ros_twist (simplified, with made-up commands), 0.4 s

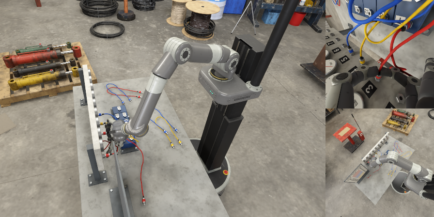R 755 29 998, 47 -58 -66, 4 76 -64, 2, tips 0 -15 157, 30 121 160, 0 11 159, -30 120 160. Base. Camera 835 868 1989, -32 -65 -69, -93 37 8

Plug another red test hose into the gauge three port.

twist: {linear: {x: 0.015, y: -0.001, z: 0.002}, angular: {x: 0.00, y: 0.00, z: 0.00}}
gripper: {position: 0.000}
thumb: {thumb_x: 0.000, thumb_y: 0.007, thumb_z: -0.006}
index: {index_x: 0.000, index_y: -0.023, index_z: 0.016}
middle: {middle_x: 0.000, middle_y: -0.010, middle_z: -0.009}
ring: {ring_x: 0.000, ring_y: -0.023, ring_z: 0.016}
cmd_vel: {linear: {x: 0.000, y: 0.000}, angular: {z: 0.000}}
